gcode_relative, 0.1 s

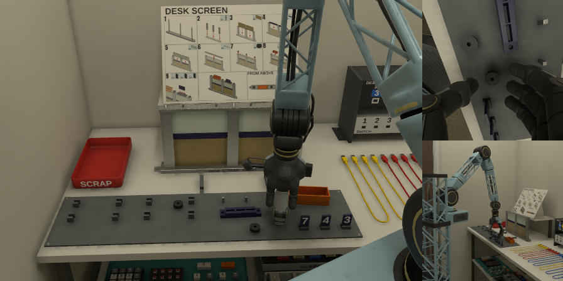R 542 -85 49, 3 -2 -100, 78 -63 4, 43, tips 0 -35 175, 30 32 178, 0 32 178, -30 32 178. Base. Camera -116 449 761, 76 -39 -52, -46 -89 -1

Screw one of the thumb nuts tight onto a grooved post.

G91 G1 X-0.2 Y0.2 Z-7.4 A0.0 B0.0 C-0.5 S39.4
M100 (thumb) 0.0 3.3 1.0
M100 (index) 0.0 -4.8 0.1
M100 (middle) 0.0 -4.7 0.1
M100 (ring) 0.0 -4.1 0.1
